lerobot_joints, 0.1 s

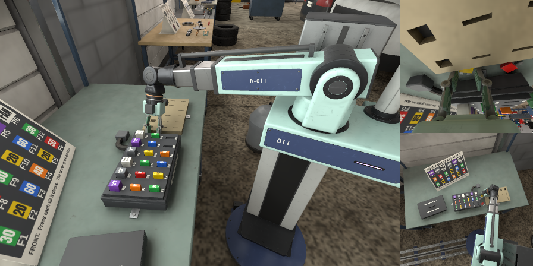R joints 89 79 56 56 22 -83 78, 144 -547 20, 37 7 -93, -18 98 0, 36. Torso joints 709. Base. Camera 646 -88 537, -71 -35 -62, -44 90 0
{"j1.pos": 89.0, "j2.pos": 79.2, "j3.pos": 56.1, "j4.pos": 56.1, "j5.pos": 21.9, "j6.pos": -83.4, "j7.pos": 77.6, "grip.pos": 38, "t1.pos": 708.8, "forward.pos": 0.0, "left.pos": 0.0, "turn_left.pos": 0.0}

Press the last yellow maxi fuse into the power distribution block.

{"j1.pos": 89.0, "j2.pos": 79.1, "j3.pos": 56.2, "j4.pos": 56.2, "j5.pos": 21.9, "j6.pos": -83.3, "j7.pos": 77.5, "grip.pos": 38, "t1.pos": 708.8, "forward.pos": 0.2, "left.pos": 0.1, "turn_left.pos": 0.0}
